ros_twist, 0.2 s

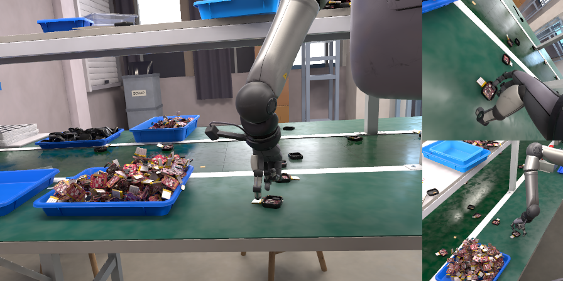R 414 -171 38, -7 14 -99, 43 -89 -16, 38, tips 13 4 100, 13 73 99, 5 36 62, -8 34 55. Camera -17 303 291, 76 -61 -22, -64 -77 -7

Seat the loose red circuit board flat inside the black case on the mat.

twist: {linear: {x: 0.079, y: -0.039, z: -0.059}, angular: {x: -0.40, y: -0.19, z: 0.00}}
gripper: {position: 0.027}
thumb: {thumb_x: -0.001, thumb_y: 0.019, thumb_z: -0.010}
index: {index_x: 0.002, index_y: -0.031, index_z: -0.005}
middle: {middle_x: 0.000, middle_y: 0.000, middle_z: 0.000}
ring: {ring_x: 0.000, ring_y: 0.000, ring_z: 0.000}
